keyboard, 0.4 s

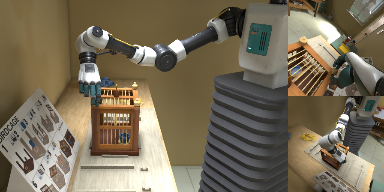R -167 376 950, 0 100 0, 28 0 -96, 29, tips 14 24 124, 24 69 125, 6 69 125, -10 40 66, -21 39 60. Base. Camera 621, 2 34 94, 100 -5 0

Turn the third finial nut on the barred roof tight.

> d2 f1 x26 thumb 1 12 -1 index 0 -9 -1 middle 0 -8 -1
